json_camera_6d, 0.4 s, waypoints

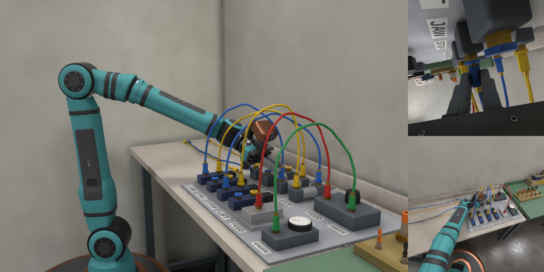R 238 106 1230, 66 51 -55, 71 -17 68, 15. Camera 453, -2 -98 -21
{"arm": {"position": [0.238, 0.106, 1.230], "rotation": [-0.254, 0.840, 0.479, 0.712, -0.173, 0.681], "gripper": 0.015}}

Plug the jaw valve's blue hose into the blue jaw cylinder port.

{"arm": {"position": [0.239, 0.115, 1.233], "rotation": [-0.266, 0.828, 0.493, 0.711, -0.177, 0.681], "gripper": 0.000}}
